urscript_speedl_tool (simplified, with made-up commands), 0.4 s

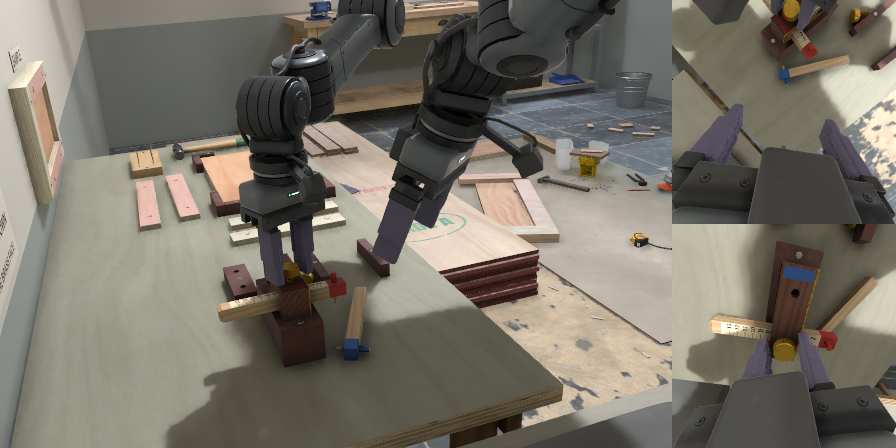R -82 366 739, 0 100 0, 76 0 65, 34. L 64 292 669, -31 93 18, 50 0 86, 94. Base. Camera 482, -2 38 92, 100 6 0

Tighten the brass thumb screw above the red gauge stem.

right: speedl(in_tool([0.000, -0.001, 0.000, 0.00, 0.00, -1.80]), a=5)
right: rq_move(162)
left: speedl(in_tool([0.000, 0.000, 0.000, 0.00, 0.00, 0.00]), a=5)
left: rq_move(0)
set_base([0.000, 0.000, 0.000])
